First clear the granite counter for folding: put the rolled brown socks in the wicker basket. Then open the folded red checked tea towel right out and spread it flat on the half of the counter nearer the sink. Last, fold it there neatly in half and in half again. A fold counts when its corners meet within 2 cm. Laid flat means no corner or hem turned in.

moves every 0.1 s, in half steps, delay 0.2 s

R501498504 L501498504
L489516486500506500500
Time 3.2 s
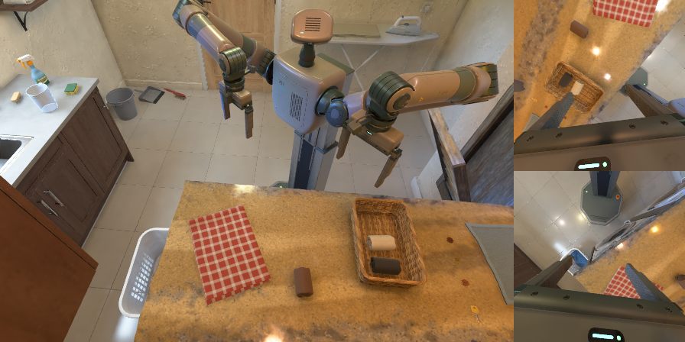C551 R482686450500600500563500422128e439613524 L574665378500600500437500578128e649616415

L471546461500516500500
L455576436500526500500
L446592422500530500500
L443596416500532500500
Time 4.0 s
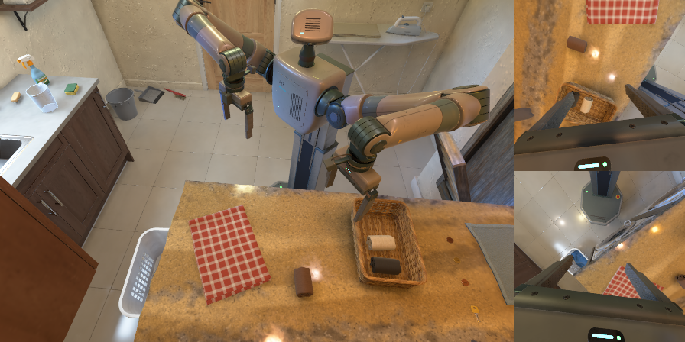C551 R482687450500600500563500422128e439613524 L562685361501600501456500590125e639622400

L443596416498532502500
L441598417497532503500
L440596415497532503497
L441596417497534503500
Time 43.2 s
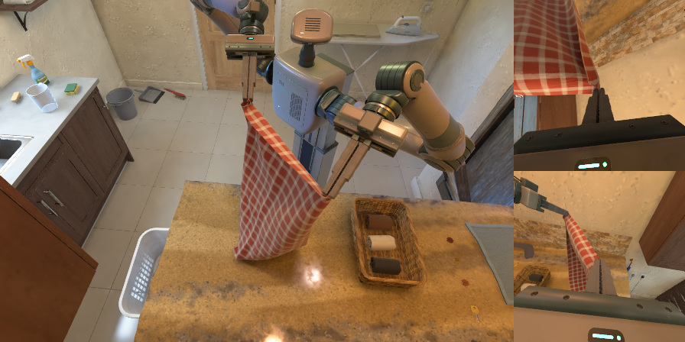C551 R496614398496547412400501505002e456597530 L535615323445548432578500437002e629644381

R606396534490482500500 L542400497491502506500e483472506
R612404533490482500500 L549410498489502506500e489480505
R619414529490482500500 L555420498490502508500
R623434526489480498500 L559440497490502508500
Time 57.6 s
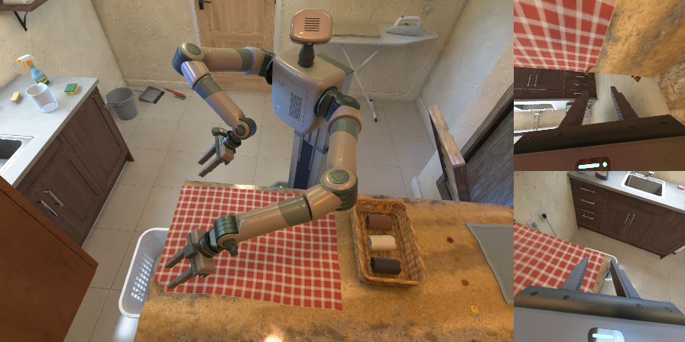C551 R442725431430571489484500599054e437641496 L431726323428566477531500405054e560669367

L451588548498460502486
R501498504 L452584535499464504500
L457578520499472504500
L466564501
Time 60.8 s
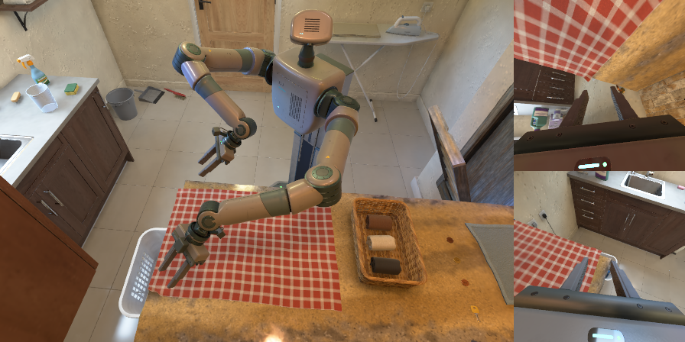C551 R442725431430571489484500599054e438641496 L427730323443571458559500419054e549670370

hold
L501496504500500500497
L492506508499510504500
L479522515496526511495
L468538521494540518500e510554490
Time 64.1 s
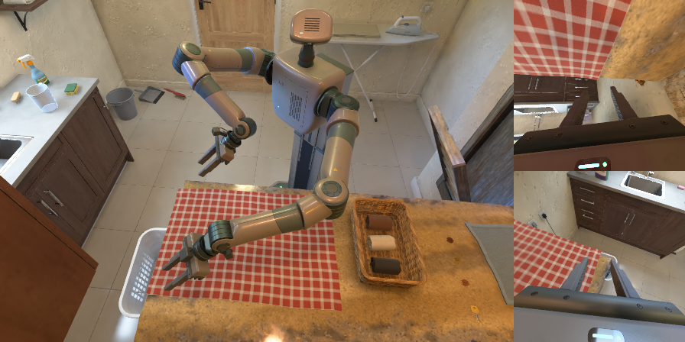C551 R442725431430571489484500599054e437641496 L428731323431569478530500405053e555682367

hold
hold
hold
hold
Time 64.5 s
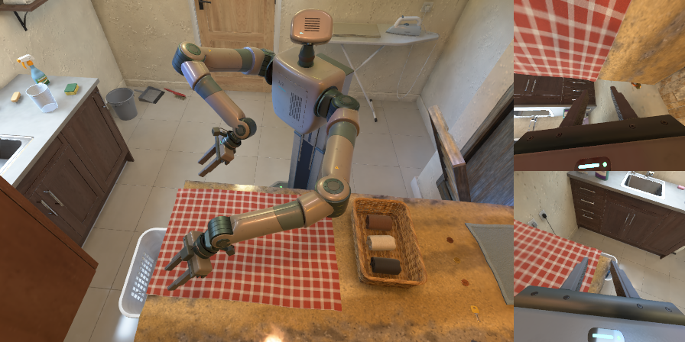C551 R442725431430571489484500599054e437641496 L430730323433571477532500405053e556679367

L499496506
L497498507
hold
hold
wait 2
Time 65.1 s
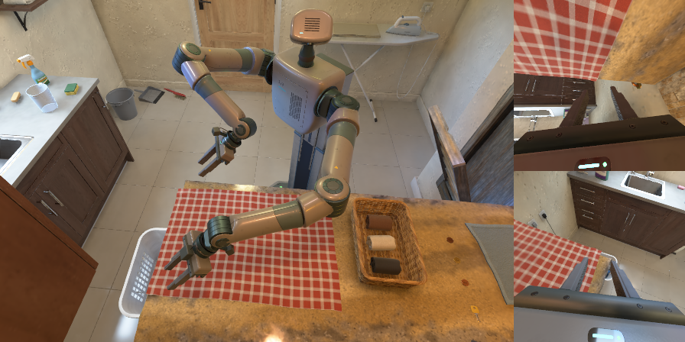C551 R442725431430571489484500599054e437641496 L430730323433571477532500405053e556679367

R522504497507486494500 L522500505494520493500
R543512491515470486500 L542506505488540484500
R560518485520458481500 L560510503483556477500
R568520483522454479500e494508501 L567510506480564476500
R568520485522452479500 L569512505480566476500
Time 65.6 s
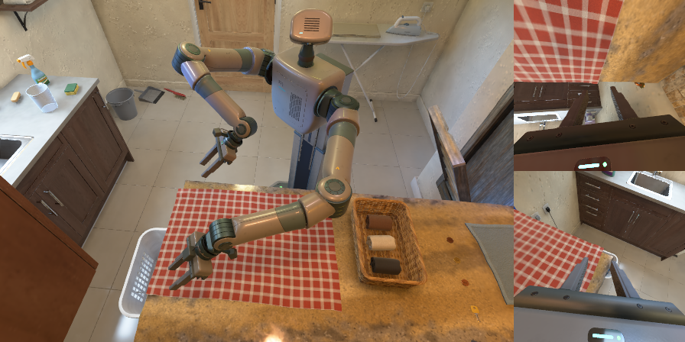C551 R447727429436575485472495596054e437642496 L434732323435574484516493402053e558680366

R569520487522452479500 L569512505480566476500
R569520487522452479500 L569512505482566473500
R569522487524452478500 L569510505482566473500
R571520486524454478500 L570510503480566474500
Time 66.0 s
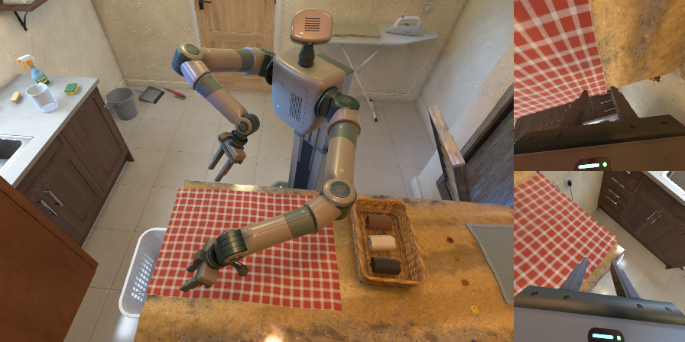C551 R457730427448583481450489586054e436642496 L444734323441581496484484403053e560681366

R571520486524452478500 L572510503480566474500
R571518488522452477500 L574512500480566474500
R572520490522452477500 L574510500480566474500
R570518491522454477500 L574510500479566472500
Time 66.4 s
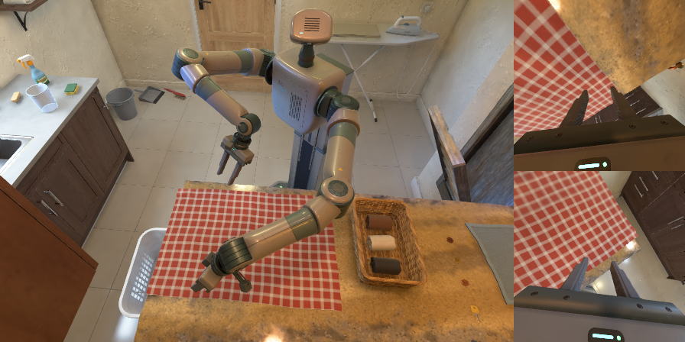C551 R468734424464591481428485568054e436646495 L455736323454589506447479418053e558680366

R570518491522454479500 L573510498479566472500
R570518491522454479500 L573510498479566472500
R568518493524452478500 L575510496482566473500
R564520494524452478500 L574510494482566473500
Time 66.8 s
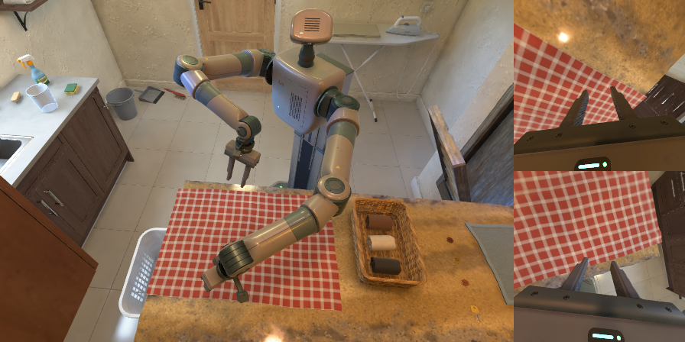C551 R480737422482597486410489542054e436653491 L468738322473596510416482449053e555678367

R558522495522454479500 L571510495482566473500
R556532496518460482500 L564512494480566474500
R551544497515468484500 L556518496480562474500
R534562499 L549546498486546481500
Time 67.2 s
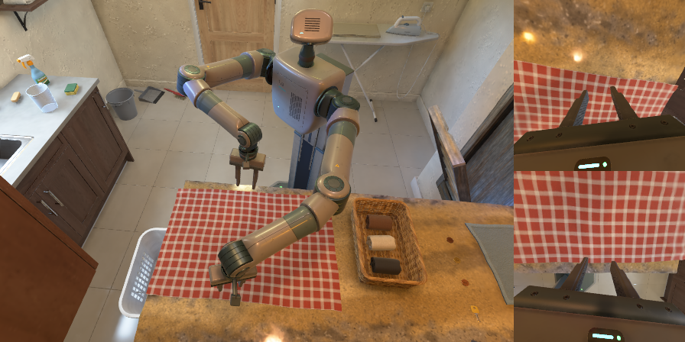C551 R490741420495600496401496516054e438660486 L480741320490599506401491485053e556676367

R518572500505490495500 L541576499491528488500e509528496
R507570503 L529586500
R502554502 L515572501
R501534504 L507544503
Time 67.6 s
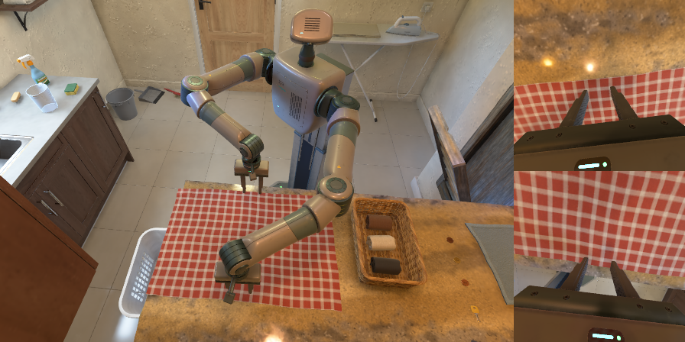C551 R495750420500600501400500507054e440667483 L486749319500600500400500506053e558678367

hold
L501504506
hold
hold
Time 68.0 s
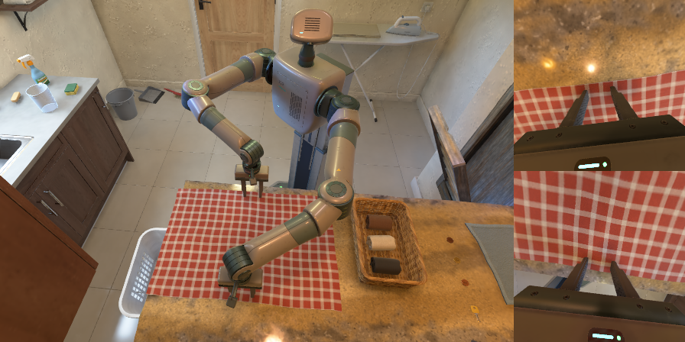C551 R495756420500600500400500507054e440671482 L487756319500600500400500507053e559681366

R513502501 L511504504
R525502501 L519504504
R537502500 L529502504
R541500501 L535502502
R543500501 L537502502
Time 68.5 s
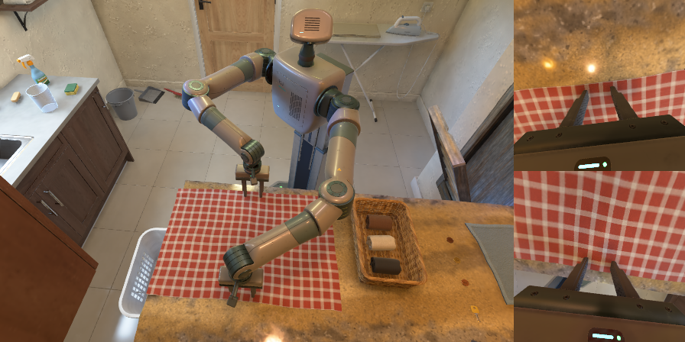C551 R496756420500600500400500507054e441671481 L488756319500600500400500507053e560681366

R539500502 L533502501
R529500502 L523502503
R515496503 L513498503
R508480507 L506482501
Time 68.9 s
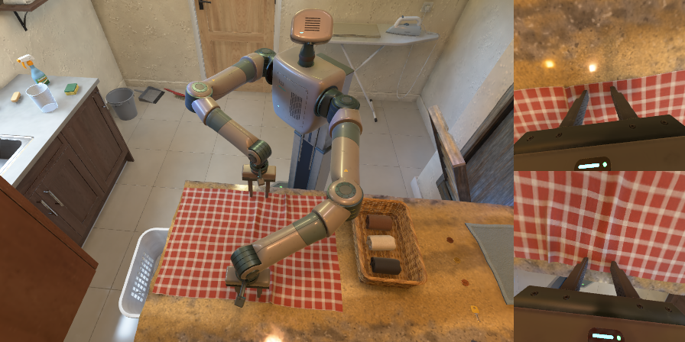C551 R502756419500600501400500507054e444671479 L493756319500600500400500507053e566681365

R503460512 L501460496
R501442514 L500442492
R501436516 L499434494
R503452514 L500450498
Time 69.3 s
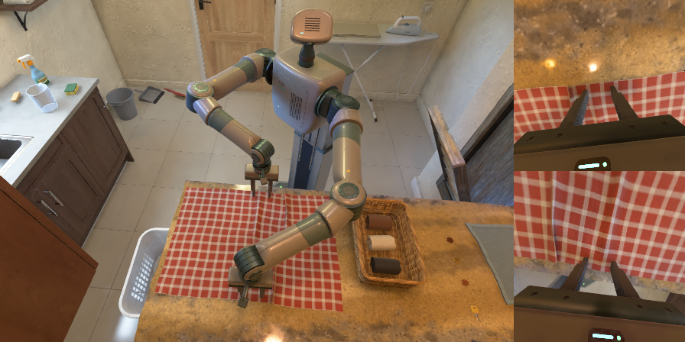C551 R504754419500600501400500507054e445670478 L495754318500600500400500507053e567680364

hold
R499490504 L500488502
hold
hold
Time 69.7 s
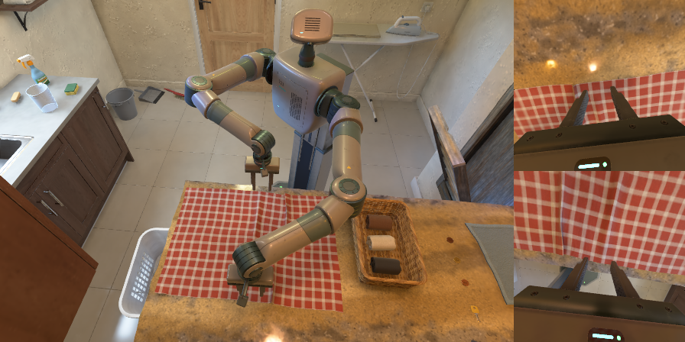C551 R505746421500600500400500507054e445665480 L495746317500600500400500507053e566677365

R501498504
hold
hold
hold
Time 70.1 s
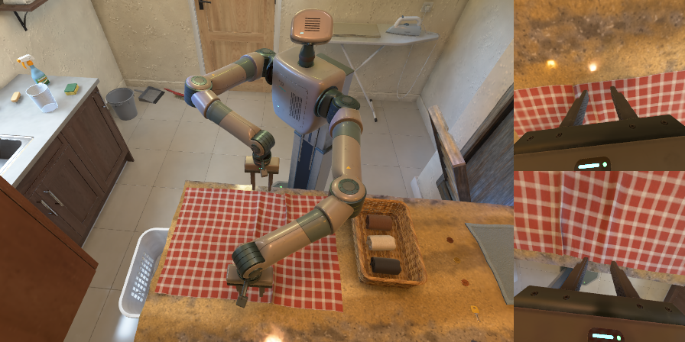C551 R504745421500600501400500507054e445665480 L495746317500600500400500507053e566677365

hold
L528496523493480495509
L555494545488460492518
L580490564483444489500
L587488571483438487509
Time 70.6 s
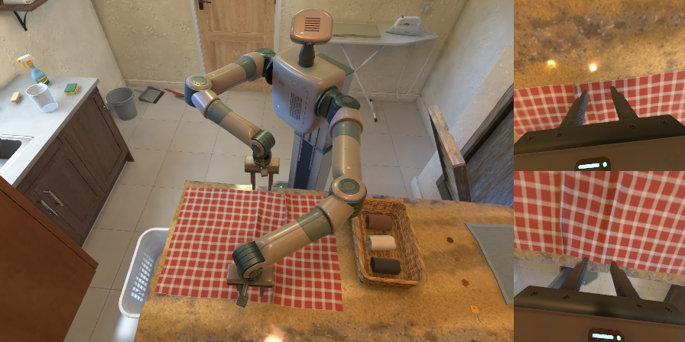C551 R504745421500600501400500507054e445665480 L495746317500600500400500505061e567676365

L588488573483436487500
L588490573484436485510e562486501
Re502498500 L586488573485436487500
L588488575484436485509
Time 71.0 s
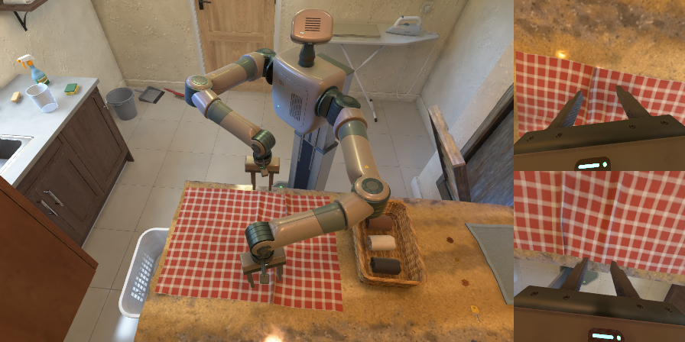C551 R505745421500600501400500507054e445665480 L508744327508599491404505473080e583674363

L588486575485436487500
L590488574482434485509
L588488575482434485500
L589488577484434485509
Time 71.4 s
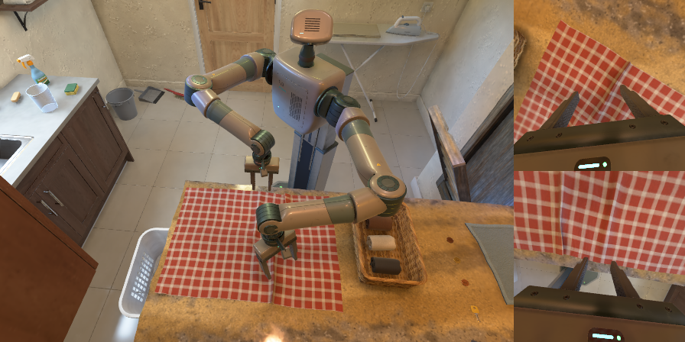C551 R504745421500600501400500507054e445664480 L522743338519597487420508441099e593672364

L587488577484436485500
L586490575484436485506e534498505
L584498574485440487500e536494506
L581512568487446488500e532490507
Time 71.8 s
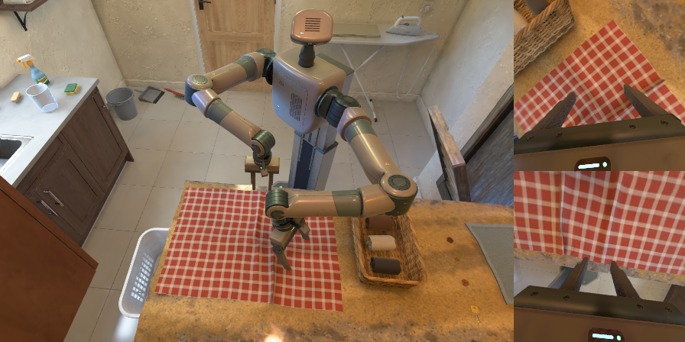C551 R505745421500600501400500507054e445664480 L536742350531594487447505415117e600672364

L575540561492464492500e534504507
L567566553
L547572537
L527564521
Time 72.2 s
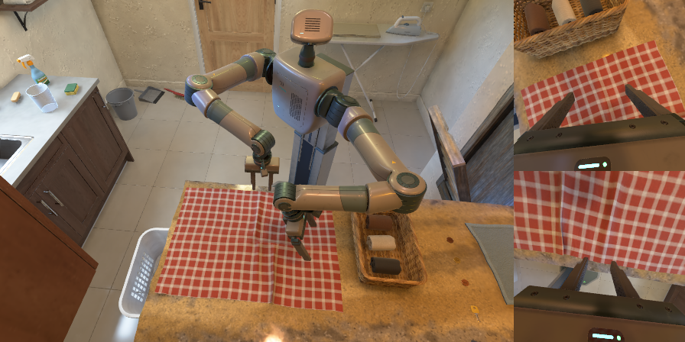C551 R505745421500600501400500507054e445664480 L549744360540591490475500403123e607671366

L508538510500498500500
hold
hold
hold
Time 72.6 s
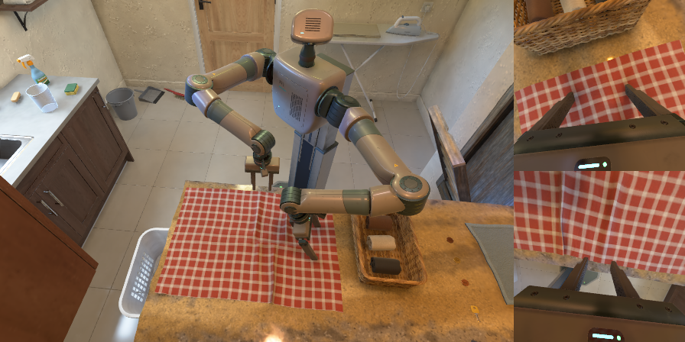C551 R505745421500600501400500507054e445664480 L555754365541591491478500403123e610676366

hold
L513504501
L525502501
L535502501
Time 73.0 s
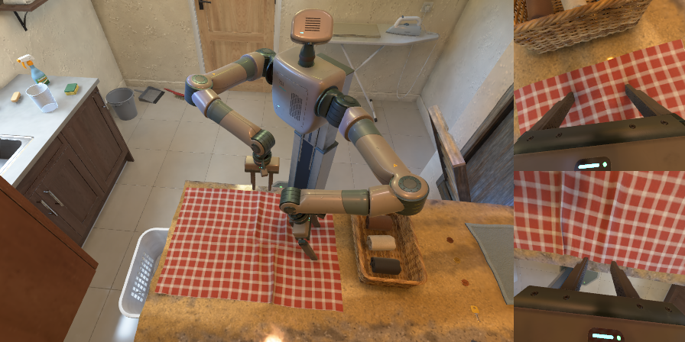C551 R505745421500600501400500507054e445664480 L555754365542590491478500402123e610676366

L541502499
L541502499
L538502498
L529502500
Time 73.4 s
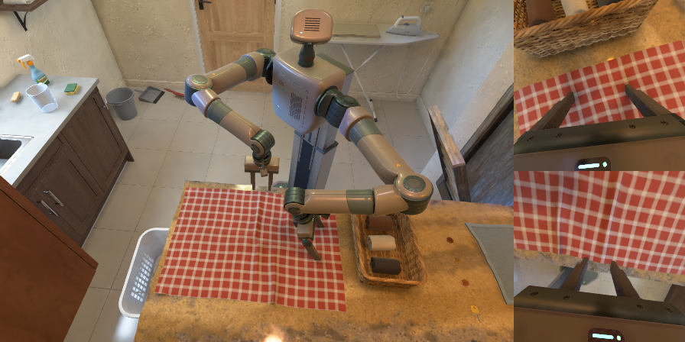C551 R505745421500600501400500507054e445664480 L560754364541591491478500402123e616677368

L516496500
L500460498500502500500
L483422489502508500490
L452418470507526505500e472466494
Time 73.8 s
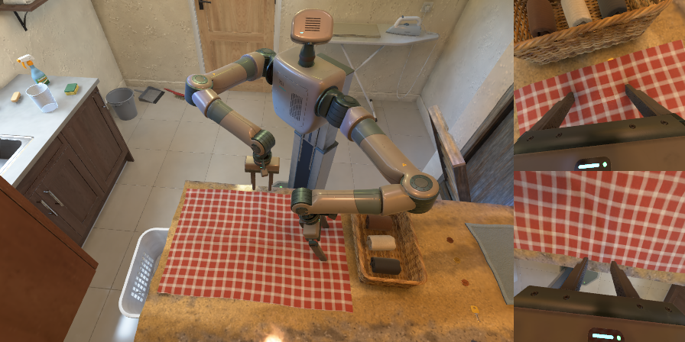C551 R505745421500600501400500507054e445664480 L564754364541591491478500402123e620677369

L423442449512546508490e452468488
L399474432517560513500e437472485
L386492421518568515490
L382500418518570515500
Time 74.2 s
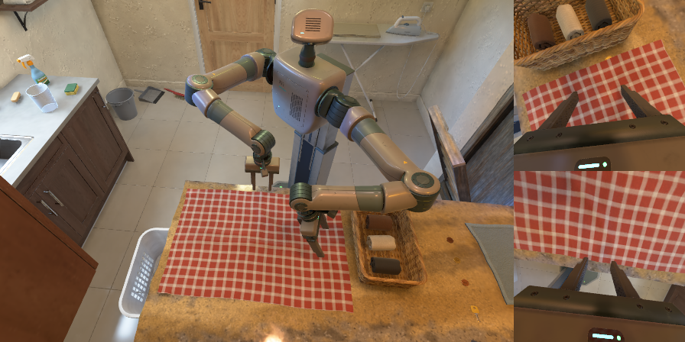C551 R505745421500600501400500507054e445664480 L558744360538592489467503406103e617673368

L381502416518570515490
L380504418518570515500
L380502420518572517491
L378504420518572517500e414502490
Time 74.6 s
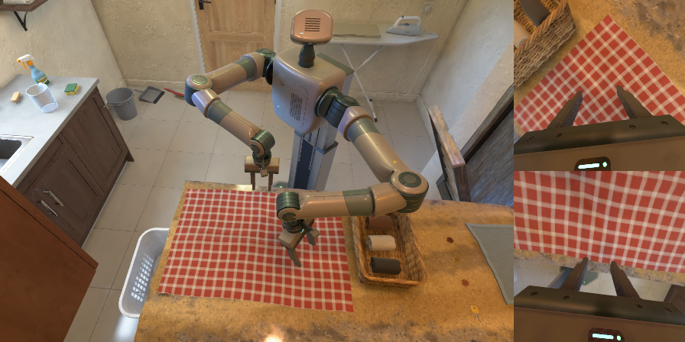C551 R504745421500600501400500507054e445664480 L537744345525596488431509428083e602671365

L380502420516572517490e406502492
L380504420516570517500e394504495
L380502422516570517490
L385502425516568517500
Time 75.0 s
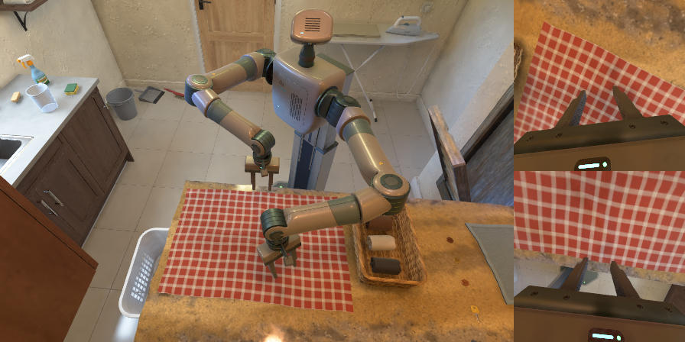C551 R505745421500600501400500507054e445664480 L518745332513599491408509462064e588671364

L390502430516566515500
L417502449511550512500
L450500470506530507500
hold
